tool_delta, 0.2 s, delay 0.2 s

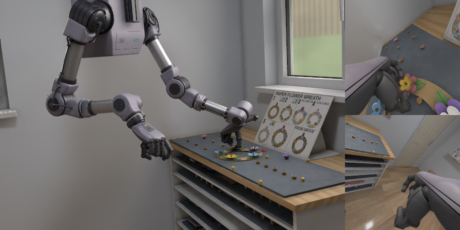R -81 370 1345, 0 100 0, 85 0 -52, 22, tips 15 21 109, 23 73 110, 5 43 74, -11 40 66, -27 37 59. L 260 492 1931, 0 100 0, 51 0 -86, 20, tips 16 -22 108, 23 -71 109, 5 -43 74, -11 -40 66, -27 -38 59. Base. Camera 519, -1 16 99, 100 7 0

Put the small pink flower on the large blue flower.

R500500500500500500499t500500500i500499500m500500500r500500499l500501499 L502483473500500502503t500501500i500498500m500500500r500500500l500500499 B500500500
